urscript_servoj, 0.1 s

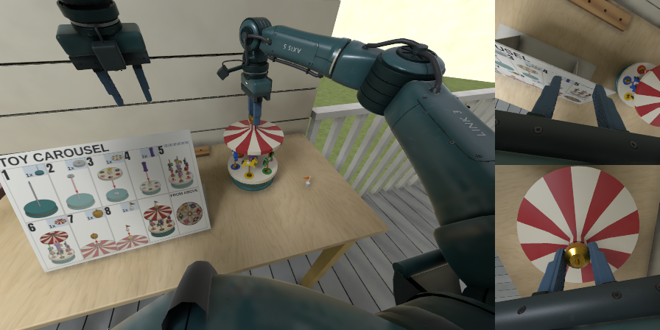R joints 105 21 -95 58 -79 98 -58, 584 -159 249, -1 0 -100, 100 8 -1, 31. L joints 120 26 -94 80 101 -98 -114, 529 129 362, 25 6 -97, 22 -97 0, 44. Torso joints 383. Base. Head -14 42. Camera 110 -20 497, 72 -18 -67, -24 -97 0
servoj([1.8289, 0.3670, -1.6526, 1.0102, -1.3707, 1.7169, -1.0072]) # right
rq_move(183) # right
servoj([2.0958, 0.4521, -1.6334, 1.3879, 1.7661, -1.7137, -1.9860]) # left
rq_move(152) # left
set_torso([0.383])
set_base([0.000, 0.000, 0.0000])
set_head([-0.2436, 0.7334])

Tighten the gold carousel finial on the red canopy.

servoj([1.8357, 0.3654, -1.6665, 1.0113, -1.3634, 1.7050, -0.5916]) # right
rq_move(252) # right
servoj([2.0952, 0.4525, -1.6336, 1.3867, 1.7659, -1.7133, -1.9874]) # left
set_base([0.000, 0.000, 0.0001])
